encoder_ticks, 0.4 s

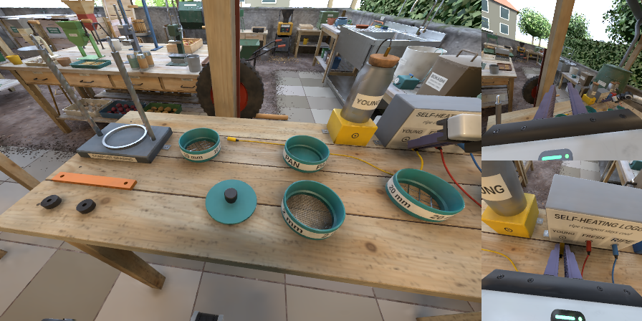R joints 123 75 -122 99 -100 53 28, 587 -449 912, 64 -1 -77, -1 -100 0, 12. L joints 169 102 -113 105 123 -66 -173, 425 394 1247, 80 -59 -10, -51 -76 41, 30. Torso joints 244. Base. Camera 152 9 1217, 71 8 -70, 11 -99 0
3451,2907,662,3174,915,2649,2366,12,3967,3205,759,3243,3450,1299,83,30,244,0,0,2048

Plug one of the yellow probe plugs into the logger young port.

3438,2885,665,3148,926,2638,2361,1,3967,3204,758,3242,3450,1300,82,30,244,0,0,2048
